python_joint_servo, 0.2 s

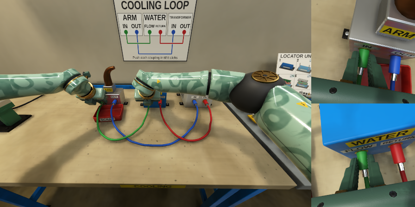R joints 118 1 -104 71 -134 83 53, 684 35 58, 59 0 -81, 0 -100 0, 17. L joints -50 133 60 95 -120 60 38, 689 285 58, 59 -1 -80, -2 -100 0, 17. Torso joints 188. Base. Head 0 35. Camera 226 0 376, 81 0 -58, 0 -100 0
right.servo_j([2.053, 0.019, -1.808, 1.244, -2.335, 1.442, 0.929])
right.gripper.move(0.017)
left.servo_j([-0.878, 2.316, 1.042, 1.655, -2.100, 1.048, 0.662])
left.gripper.move(0.017)
torso.move(0.188)
base.move(0.000, 0.000, 0.000)
head.move(-0.001, 0.618)

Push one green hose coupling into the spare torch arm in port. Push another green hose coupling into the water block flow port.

right.servo_j([2.055, 0.019, -1.809, 1.249, -2.335, 1.444, 0.931])
right.gripper.move(0.036)
left.servo_j([-0.878, 2.312, 1.041, 1.662, -2.112, 1.043, 0.673])
left.gripper.move(0.036)
head.move(0.000, 0.617)
